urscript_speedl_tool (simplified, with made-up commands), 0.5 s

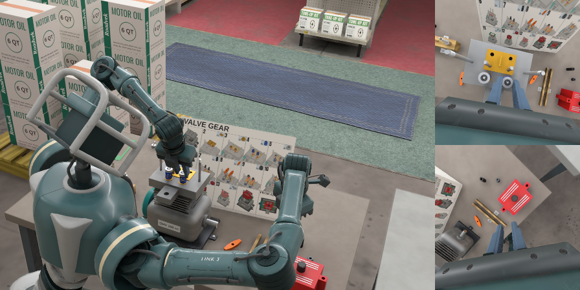R 240 903 1038, 6 99 14, 52 9 -85, 18. L -65 902 1256, 17 92 34, 92 -2 -40, 21. Base. Camera 1165, 3 54 84, 100 -5 0

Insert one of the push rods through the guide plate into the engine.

right: speedl(in_tool([0.000, 0.000, 0.000, 0.00, 0.00, 0.00]), a=5)
right: rq_move(214)
left: speedl(in_tool([0.003, -0.001, -0.010, 0.01, 0.00, 0.01]), a=5)
left: rq_move(171)
set_base([0.000, 0.000, 0.000])
